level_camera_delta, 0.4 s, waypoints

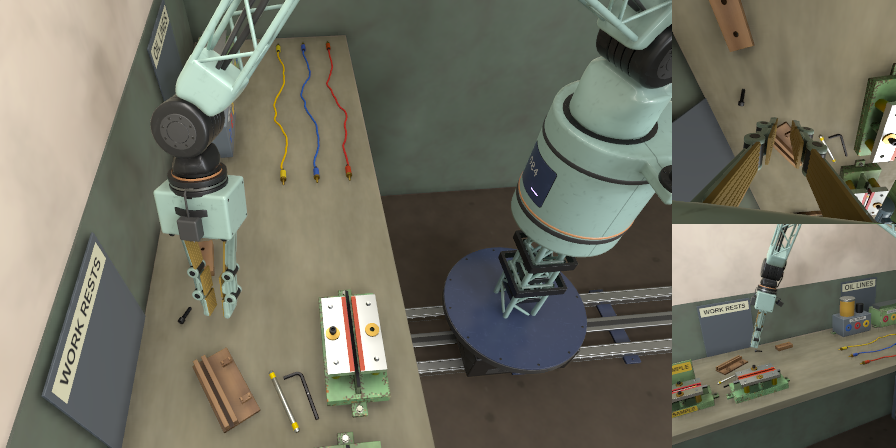R -211 751 442, 0 94 -33, 98 -6 -17, 25. Base. Camera 849, 0 77 64, 100 0 0

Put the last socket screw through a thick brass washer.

R412532507511516504501 B500500500
